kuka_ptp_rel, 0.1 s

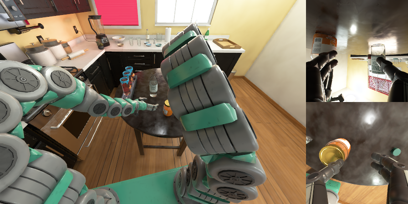R joints 28 2 -20 23 40 27 35, 507 -281 123, -1 0 -100, 42 -91 0, 61, tips 0 -39 145, 12 39 146, -12 39 147. L joints -15 4 12 37 -47 -10 -94, 539 -104 80, 51 -70 -50, 82 57 2, 88, tips 0 53 145, 12 -52 147, -12 -52 147. Camera 30 -17 590, 70 -14 -70, -20 -98 0

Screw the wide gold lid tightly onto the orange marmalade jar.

R: PTP_REL {A1 -0.20, A2 0.18, A3 0.60, A4 0.04, A5 -1.16, A6 -0.20, A7 -3.51}
R: GRIP(64.4)
R: SET_index({index_x 0.0, index_y -1.0, index_z 0.0})
R: SET_middle({middle_x 0.0, middle_y -1.0, middle_z 0.0})
L: PTP_REL {A1 -0.72, A2 -0.04, A3 -1.73, A4 0.11, A5 3.42, A6 -0.89, A7 1.07}
L: GRIP(87.8)
